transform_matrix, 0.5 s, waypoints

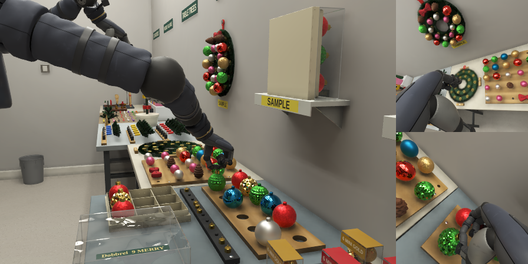R 657 -244 61, 1 0 -100, 96 -29 1, 0, tips 17 41 103, 19 52 107, 6 43 72, -10 41 64, -21 40 58. L 555 171 429, 0 0 -100, -100 0 0, 96, tips 15 12 123, 21 -106 124, 4 -106 125, -13 -107 122, -28 -104 102. Base. Camera -110 -965 377, 67 72 -18, 73 -69 0
right matrix: 0.289 0.957 0.014 0.657 0.957 -0.289 -0.001 -0.244 0.003 0.014 -1.000 0.061; gripper: 0.000; thumb: 0.017 0.041 0.103; index: 0.019 0.052 0.107; middle: 0.006 0.043 0.072; ring: -0.010 0.041 0.064; little: -0.021 0.040 0.058
left matrix: 0.000 -1.000 0.001 0.555 -1.000 0.000 -0.001 0.171 0.001 -0.001 -1.000 0.429; gripper: 0.096; thumb: 0.015 0.012 0.123; index: 0.021 -0.106 0.124; middle: 0.004 -0.106 0.125; ring: -0.013 -0.107 0.122; little: -0.028 -0.104 0.102
base: 0.000 0.000 0.000

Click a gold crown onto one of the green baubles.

right matrix: 0.289 0.957 -0.002 0.655 0.957 -0.289 -0.002 -0.246 -0.003 -0.002 -1.000 0.042; thumb: 0.018 0.043 0.104; index: 0.020 0.048 0.105; middle: 0.006 0.043 0.069; ring: -0.010 0.041 0.063; little: -0.021 0.040 0.056
left matrix: 0.000 -1.000 -0.002 0.559 -1.000 0.000 0.000 0.170 0.000 0.002 -1.000 0.427
